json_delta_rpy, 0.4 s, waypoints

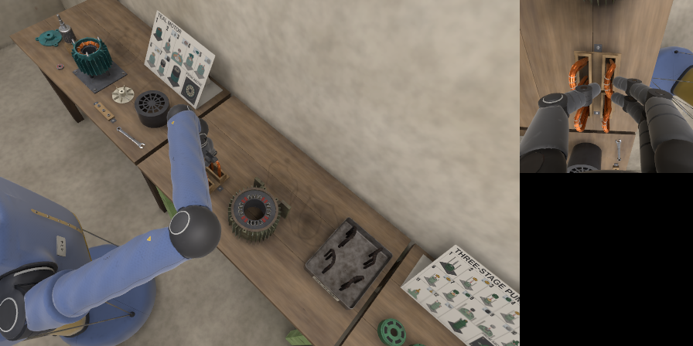R 699 76 163, 0 0 -100, -95 -32 0, 19, tips 0 -22 176, 15 20 178, -15 20 178. Base. Camera 515 -570 1360, 28 38 -88, 88 -46 8

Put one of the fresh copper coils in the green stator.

{"arm": {"position": {"x": -0.1, "y": -1.1, "z": -38.7}, "rotation": {"roll": 0.0, "pitch": -0.5, "yaw": 0.0}, "thumb": {"thumb_x": 0.0, "thumb_y": -0.5, "thumb_z": -0.1}, "index": {"index_x": 0.0, "index_y": 0.6, "index_z": -0.5}, "middle": {"middle_x": 0.0, "middle_y": 0.3, "middle_z": 0.1}}}
